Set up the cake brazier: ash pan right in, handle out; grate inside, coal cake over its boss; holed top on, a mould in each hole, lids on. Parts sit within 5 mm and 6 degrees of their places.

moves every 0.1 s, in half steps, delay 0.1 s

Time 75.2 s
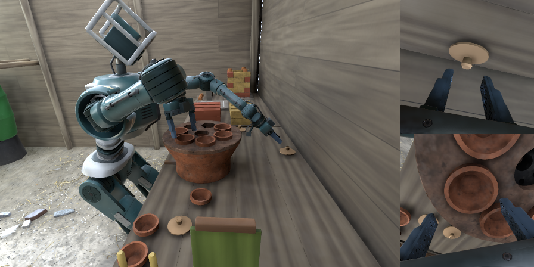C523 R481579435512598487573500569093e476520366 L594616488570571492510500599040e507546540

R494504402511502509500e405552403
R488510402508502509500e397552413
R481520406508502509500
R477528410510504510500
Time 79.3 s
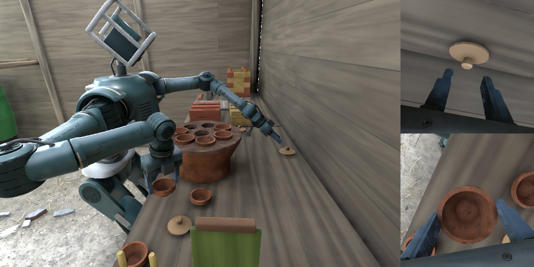C523 R467601387488598517583500556076e409551333 L594616488570571493510500599040e507547540

R551430564500510500500e600458502
R547430566500510500500e597452511
R544432568500510500500e594452519
R541434574503508500500e591452528
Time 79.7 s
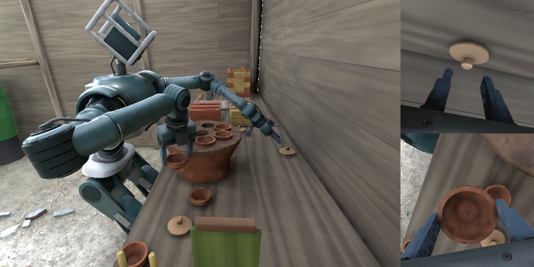C523 R478585401490598517587500550076e432543334 L594617488570571493510500599040e507546540

R541444582503508500500e592448538
R539456589500510500500
R533474598500510500500
R529484602501510499500
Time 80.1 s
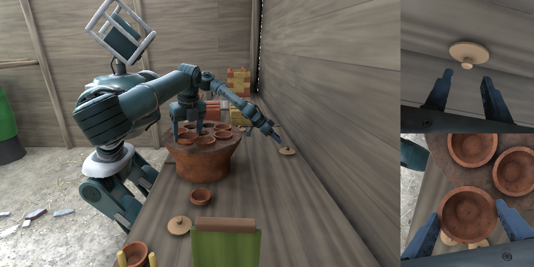C523 R486575419490598518590501544076e452532342 L594616488570571493510500599040e507546540

R521492603501510499500
R516498605501510499500e573464576
R507500608501510499500e566466580
R501500608501510499500e560470586
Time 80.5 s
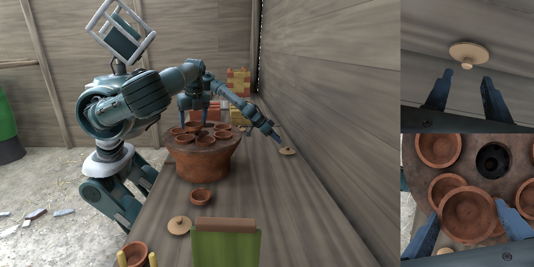C523 R490573442492598519593500537076e470524357 L594616488570571493510500599040e507546540

R496500607500510500500e553470590
R490502604500508500500e545470592
R485506604501508499500
R481512600501510499500
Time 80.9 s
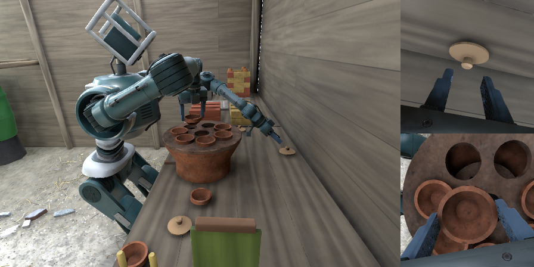C523 R488574466493598519595501531076e482517377 L594616488570571493510500599040e507546540

R481526580501510499500
R487536556501506499500
R495524527
R498508507500502500500
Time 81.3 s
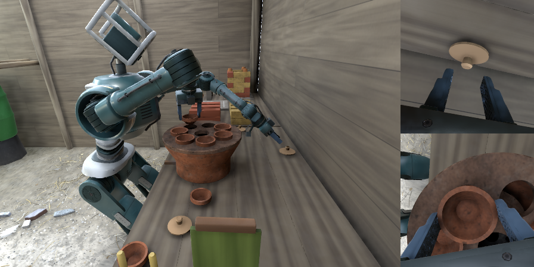C523 R484579481495598520597500525076e487515394 L594616488570571493510500599040e507546540

R501500499
hold
R501502499
R500514500
R500528500
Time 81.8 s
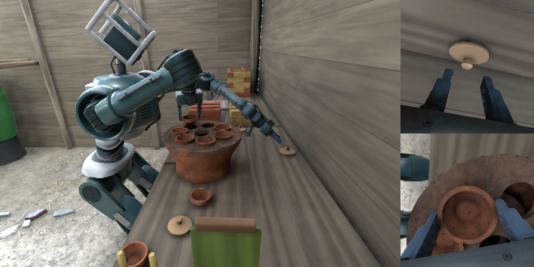C523 R484580482495598520597500525076e488515395 L594616488570571492510500599040e507546540

R500534500
R499532499
R499524499
R500514500500500500511
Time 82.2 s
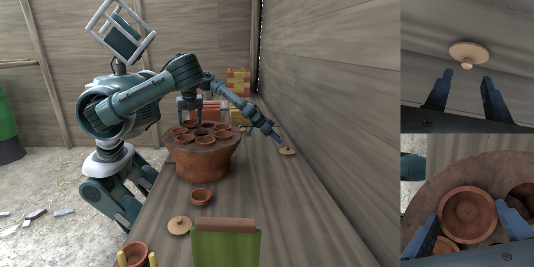C523 R484586481495598520597500525076e489518396 L594616488570571493510500599040e507546540

R500508500
R500504500
R500502500
hold
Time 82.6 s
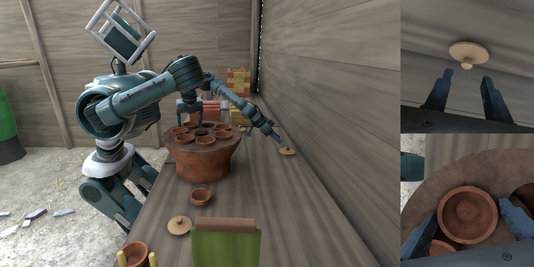C523 R484588481495598520597500525087e490519396 L594616488570571493510500599040e507546540

hold
R500498500
R500492500
R500482500
R500472500e492482497
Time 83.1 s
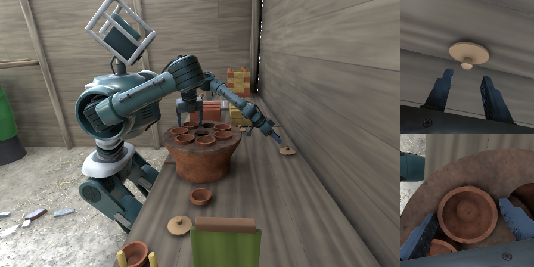C523 R484587482495598520597500525087e490519396 L594616488570571493510500599040e507546540

R500464494501500501500
R501460469502498509500
R505462438504498519506
R505470414505496526500
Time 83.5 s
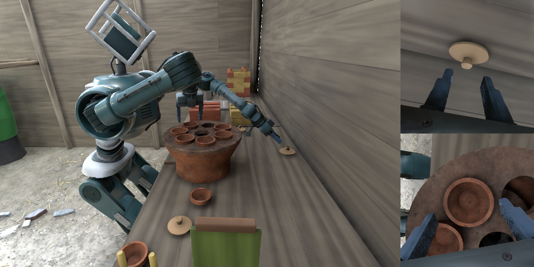C523 R484580477491597521597504525087e488517392 L594616488570571492510500599040e507546540

R504480401505496528500
R501486398503496527500
R500486397502494526500e461534416
R496488395503494524500e453528423
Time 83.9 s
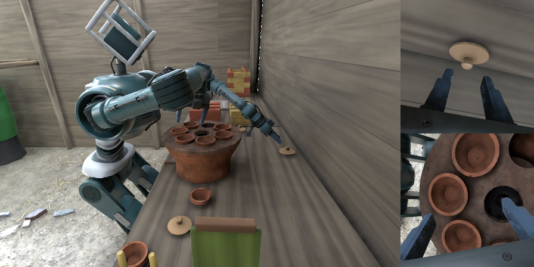C523 R485575456471593523593522528093e482525372 L594616488570571492510500599040e507546540

R493490395503496521500e448526426
R489492393502496517500e445528431
R486494393501494516500e442526437
R483502396501494513500e440526444
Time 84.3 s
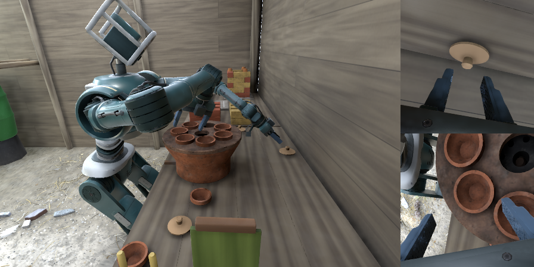C523 R484573433457587525588534532093e471531355 L594616488570571492510500599040e507546540

R480512396498494510500e435522448
R477524399497494506500
R474534401
R471542404496496498500
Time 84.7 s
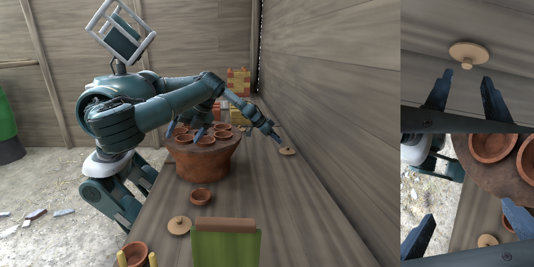C523 R480576411451584523585540536093e457537344 L594616488570571492510500599040e507546540

R471546407496494496500
R468548410495494491500
R467548411493496487500
R464548414494496484500
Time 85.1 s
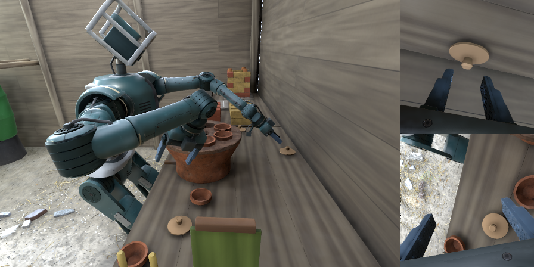C523 R473586390454587519585537537093e440544336 L594616488570571492510500599040e507546540

R461548414494494481500
R458548413491494478500
R458548416490496477500
R455548419490496474500e379524519
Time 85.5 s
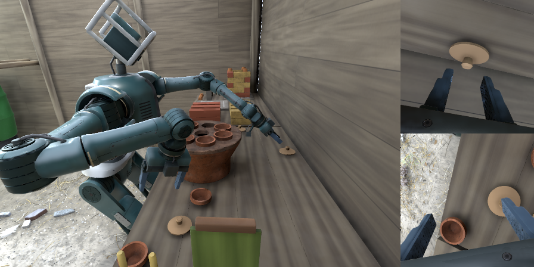C523 R465596371467594513589525539093e417549333 L594616488570571492510500599040e507546540

R454548420490496471500e373526530
R452548422488496470500e372530545
R452546425488496470500
R460544439490496474500
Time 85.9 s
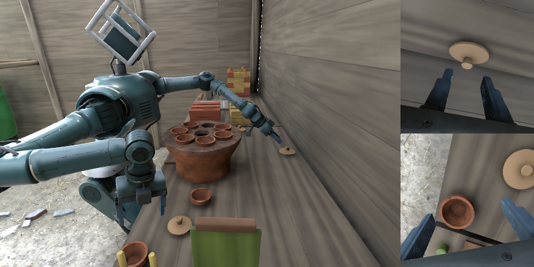C523 R455607354488599505591509540093e390554339 L594616488570571492510500599040e507546540

R468540453491498481500
R481524474495500488500
hold
hold
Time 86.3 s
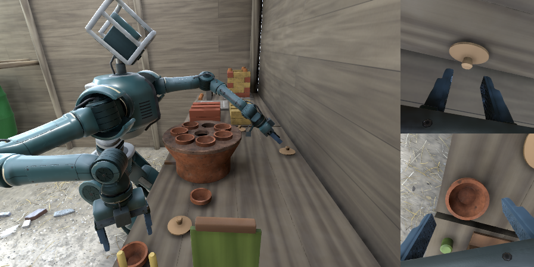C523 R449613345500600500591500541093e373557348 L594616488570571492510500599040e507546540

hold
R501518499
R503540497
R503550497e509504495
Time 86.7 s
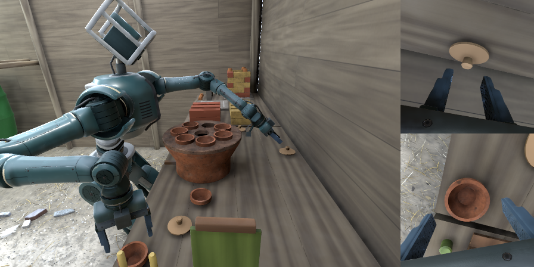C523 R449616345500600500591500541093e373557348 L594616488570571492510500599040e507546540

R501550499
R501542499
R499534499499500501460
R500520500500500500460
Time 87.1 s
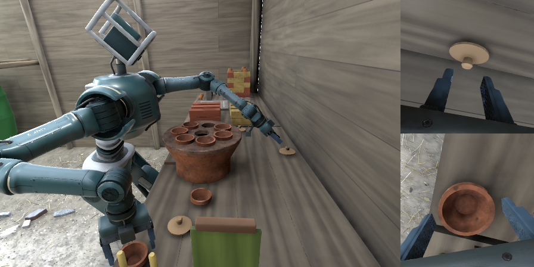C523 R449626344500600500591500541093e375557347 L594616488570571492510500599040e507546540

R500508500500500500460
R500500500500500500460
R500500500500500500490
R500500500500500500490
R500498500500500500490
R500488500
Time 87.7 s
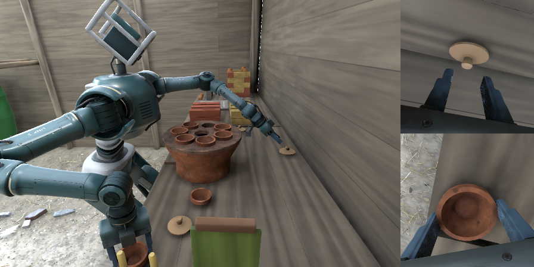C523 R449628344500600500591500541077e376556347 L594616488570571493510500599040e507546540

R501474501
R509456513e500506500
R522442526e512506492
R536436545e535504479
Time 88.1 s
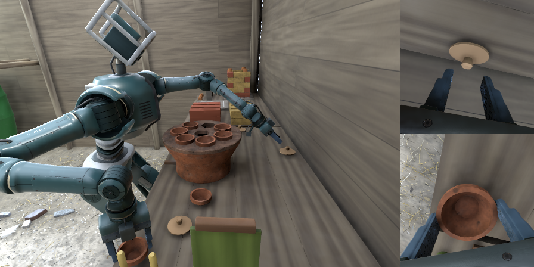C523 R450622346500600500591500541077e375557347 L594616488570571493510500599040e507546540

R550440563
R555444571
R555446574
R554446576
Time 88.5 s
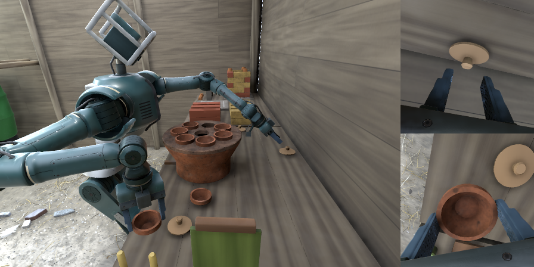C523 R460609358500600500591500541077e386556340 L594616488570571493510500599040e507546540

R551448578500500500500
R548448578
R546448580
R545446581
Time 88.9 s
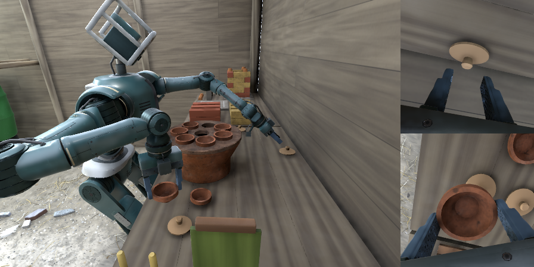C523 R471598375500600500591500541077e408551333 L594616488570571493510500599040e507546540

R544446582
R542446584e614446517
R541448582500500500500e609444527
R538450585e605446537
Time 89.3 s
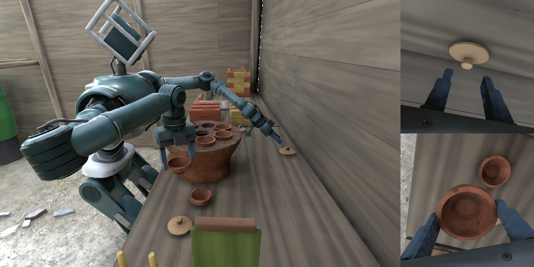C523 R480586394500600500591500541077e434541334 L594616488570571493510500599040e507546540

R535454588e599450545
R533460592e594452555
R533468598e592456564
R533480600e588460574
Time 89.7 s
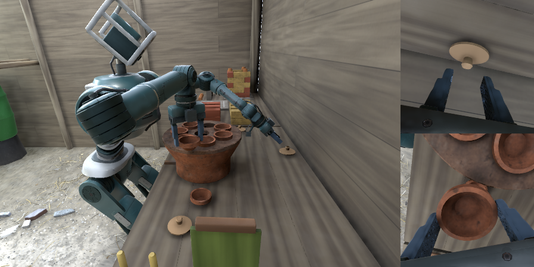C523 R487576413500600500591501541077e456530345 L594616488570571493510500599040e507546540

R530490603e580464581
R526496604e573472585
R523500604e566476589
R521506603
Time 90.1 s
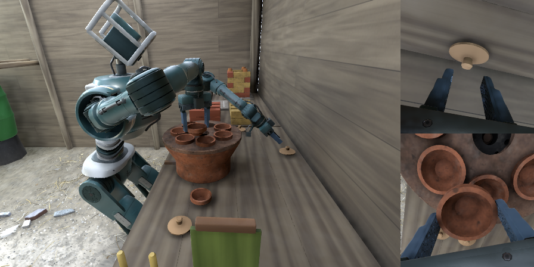C523 R493574435499600500591501541077e474522362 L594616488570571493510500599040e507546540

R517516598
R512528581
R509534557
R506524530
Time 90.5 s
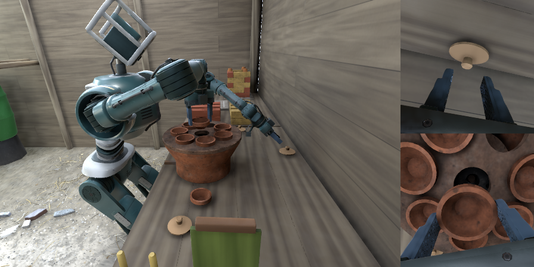C523 R497577456499600500591501541077e485520381 L594616488570571493510500599040e507546540

hold
R500502500
hold
hold
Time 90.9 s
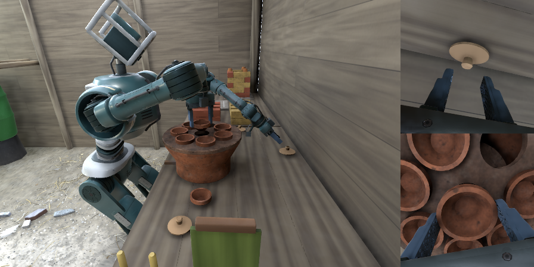C523 R497580460500600501591500541077e487522385 L594616488570571493510500599040e507546540

hold
R501514499
R503528497
R502534496
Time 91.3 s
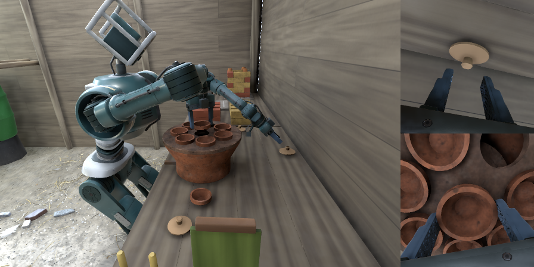C523 R497582460500600500591500541077e488522385 L594616488570571492510500599040e507546540

R503532497
R501524499
R500514500499500499510
R501512499
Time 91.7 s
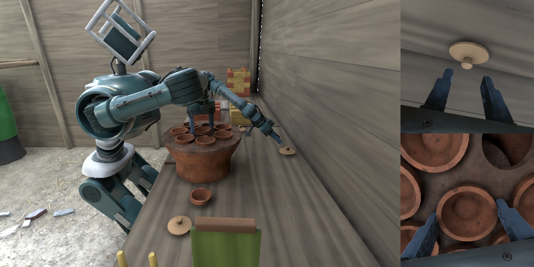C523 R498588460500600500591500541077e489526384 L594616488570571492510500599040e507546540

R500506500
hold
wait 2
R500498500
R500492500
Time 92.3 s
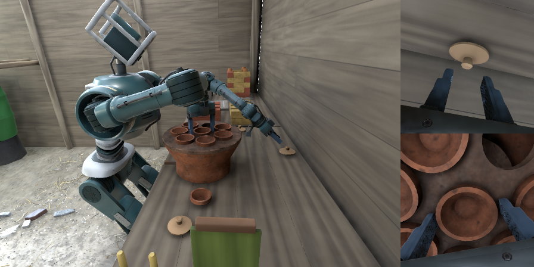C523 R498589460500600500591500541087e489526385 L594616488570571493510500599040e507546540

R500482500
R500470500
R500464494e490478495
R511464468e481482471
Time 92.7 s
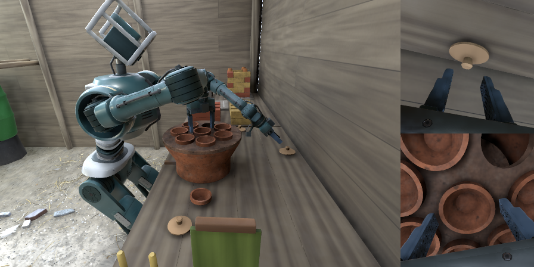C523 R498584460500600500591500541087e488524384 L594616488570571493510500599040e507546540

R521470437e472494444
R529482413e466508428
R533494404e462518424
R535502399e459518429
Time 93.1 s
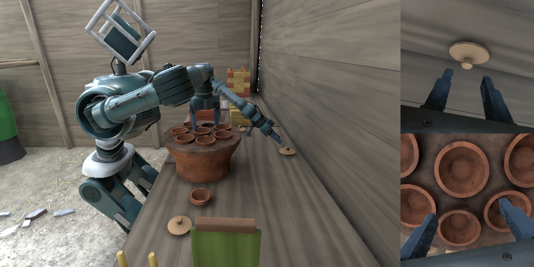C523 R503579445500600500591500541087e483523374 L594616488570571492510500599040e507546540

R535502399
R535500399500500500500
R535502399
R535502399
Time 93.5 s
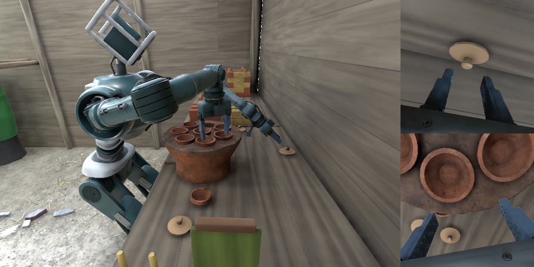C523 R511579423500600501591500541087e474527359 L594616488570571492510500599040e507546540

R534500401
R534500401e460508466
R535502399
R536500401
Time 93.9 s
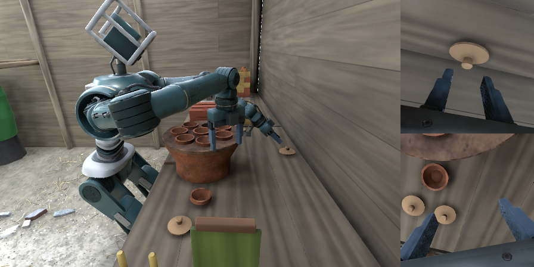C523 R519580401500600500591500541087e465531350 L594616488570571492510500599040e507546540

R533500404
R529500416
R522500433
R514500462
